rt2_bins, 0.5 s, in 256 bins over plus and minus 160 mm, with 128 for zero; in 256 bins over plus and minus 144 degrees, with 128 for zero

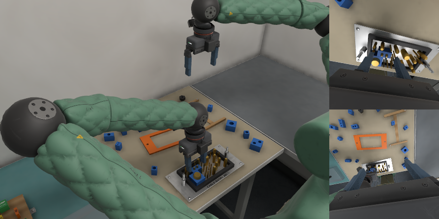R 633 -108 1142, 0 0 -100, 0 -100 0, 110. L 476 35 866, -12 0 -99, 0 -100 0, 58. Camera -22 534 1653, 64 -47 -61, -60 -80 -1

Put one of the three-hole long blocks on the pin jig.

0 128 128 128 128 128 128 0 142 149 141 128 127 126 121
